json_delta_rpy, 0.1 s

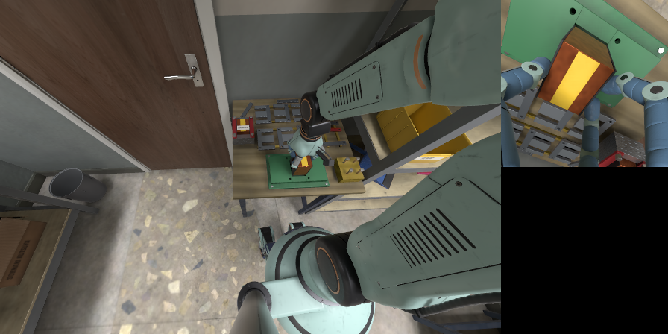R 288 -10 961, -1 -7 -100, 8 99 -7, 45, tips 0 -45 146, 14 19 142, -14 19 142. Base. Camera 33 202 1492, 42 -6 -91, -13 -99 0

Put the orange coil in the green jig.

{"arm": {"position": {"x": 0.1, "y": 0.0, "z": -2.3}, "grip": 0.22}}
